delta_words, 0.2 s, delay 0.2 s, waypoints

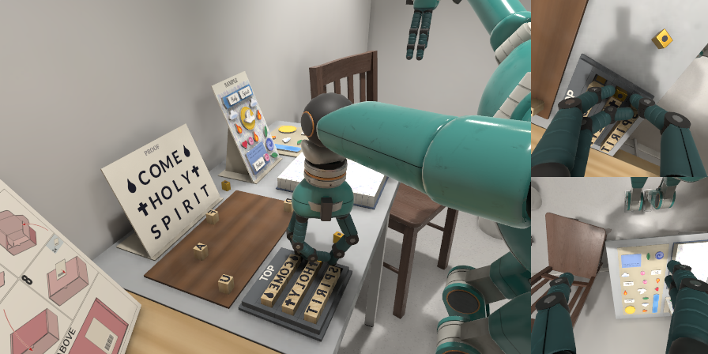R 383 180 995, 0 100 0, -47 0 -88, 126, tips 0 -75 146, 12 74 147, -12 74 147. L 67 406 479, -4 100 3, 100 4 0, 8, tips 0 23 146, 12 -14 147, -12 11 130. Base. Camera 1223, -2 47 88, 100 4 0

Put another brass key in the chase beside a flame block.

R near 1 tipaway 0 L right 10 up 20 away 10 tipaway 0 close 1t500499500i500501500m500500500 B500500500
